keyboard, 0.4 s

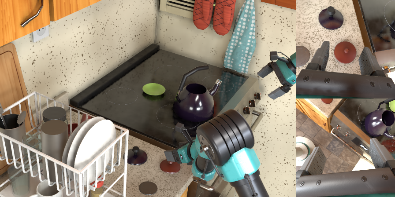R 486 770 1340, -64 76 10, -24 -32 92, 94. L 164 1004 1216, -54 57 62, 74 -2 67, 64. Camera 1092, 3 54 84, 100 -6 0

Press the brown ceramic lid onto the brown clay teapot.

L> d3 f14 w13 e1 j2
